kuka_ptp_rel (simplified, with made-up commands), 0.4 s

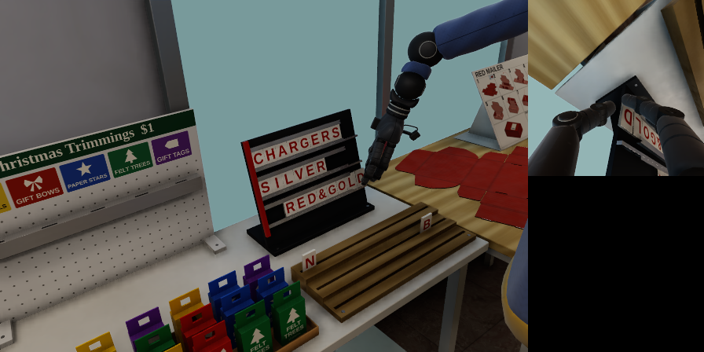R joints 74 71 -97 106 -48 -6 -9, 712 -440 89, 27 27 -93, -63 77 4, 30, tips 0 -12 177, 15 19 178, -15 62 178. Torso joints 847. Camera 78 490 627, 69 -58 -43, -67 -74 -9

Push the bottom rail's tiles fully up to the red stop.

PTP_REL {A1 -4.20, A2 3.91, A3 -1.11, A4 7.00, A5 13.15, A6 -12.78, A7 -11.90}
